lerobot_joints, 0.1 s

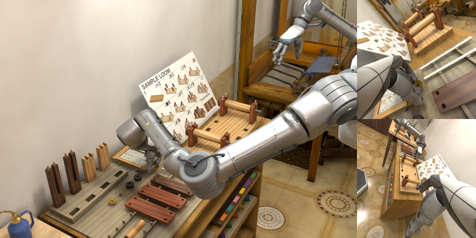R joints 48 51 -19 96 95 -93 -39, 648 -269 1003, 0 0 -100, 13 99 0, 104, tips 9 -10 133, 26 112 135, 6 113 135, -10 43 72. L joints 23 57 -16 83 91 -72 -58, 602 473 785, 0 0 -100, -45 89 0, 8, tips 17 -33 123, 18 -68 124, 7 -47 73, -11 -45 65. Torso joints 708. Base. Camera -424 1069 1678, 71 -49 -51, -58 -82 -2
{"right_j1.pos": 48.1, "right_j2.pos": 50.6, "right_j3.pos": -19.4, "right_j4.pos": 96.0, "right_j5.pos": 94.5, "right_j6.pos": -92.8, "right_j7.pos": -38.9, "right_grip.pos": 100, "right_thumb_x.pos": 8.8, "right_thumb_y.pos": -10.1, "right_thumb_z.pos": 133.0, "right_index_x.pos": 25.8, "right_index_y.pos": 112.3, "right_index_z.pos": 134.9, "right_middle_x.pos": 6.5, "right_middle_y.pos": 112.8, "right_middle_z.pos": 135.3, "right_ring_x.pos": -10.5, "right_ring_y.pos": 43.3, "right_ring_z.pos": 71.6, "left_j1.pos": 22.6, "left_j2.pos": 57.5, "left_j3.pos": -16.2, "left_j4.pos": 82.7, "left_j5.pos": 91.2, "left_j6.pos": -72.2, "left_j7.pos": -58.0, "left_grip.pos": 8, "left_thumb_x.pos": 16.8, "left_thumb_y.pos": -33.1, "left_thumb_z.pos": 122.6, "left_index_x.pos": 18.0, "left_index_y.pos": -68.2, "left_index_z.pos": 124.1, "left_middle_x.pos": 6.8, "left_middle_y.pos": -46.8, "left_middle_z.pos": 73.2, "left_ring_x.pos": -11.2, "left_ring_y.pos": -44.8, "left_ring_z.pos": 64.6, "t1.pos": 708.1, "forward.pos": 0.0, "left.pos": 0.0, "turn_left.pos": 0.0}

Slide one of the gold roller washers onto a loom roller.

{"right_j1.pos": 48.1, "right_j2.pos": 50.6, "right_j3.pos": -19.4, "right_j4.pos": 96.0, "right_j5.pos": 94.5, "right_j6.pos": -92.8, "right_j7.pos": -38.9, "right_grip.pos": 100, "right_thumb_x.pos": 8.8, "right_thumb_y.pos": -9.9, "right_thumb_z.pos": 133.1, "right_index_x.pos": 25.8, "right_index_y.pos": 112.4, "right_index_z.pos": 134.9, "right_middle_x.pos": 6.5, "right_middle_y.pos": 112.7, "right_middle_z.pos": 135.4, "right_ring_x.pos": -10.3, "right_ring_y.pos": 43.2, "right_ring_z.pos": 71.3, "left_j1.pos": 22.6, "left_j2.pos": 58.3, "left_j3.pos": -15.7, "left_j4.pos": 83.9, "left_j5.pos": 91.7, "left_j6.pos": -72.8, "left_j7.pos": -56.9, "left_grip.pos": 0, "left_thumb_x.pos": 16.8, "left_thumb_y.pos": -37.0, "left_thumb_z.pos": 121.4, "left_index_x.pos": 18.4, "left_index_y.pos": -64.2, "left_index_z.pos": 122.7, "left_middle_x.pos": 6.8, "left_middle_y.pos": -46.8, "left_middle_z.pos": 73.1, "left_ring_x.pos": -11.2, "left_ring_y.pos": -44.7, "left_ring_z.pos": 64.4, "t1.pos": 708.1, "forward.pos": 0.1, "left.pos": 0.0, "turn_left.pos": 0.0}
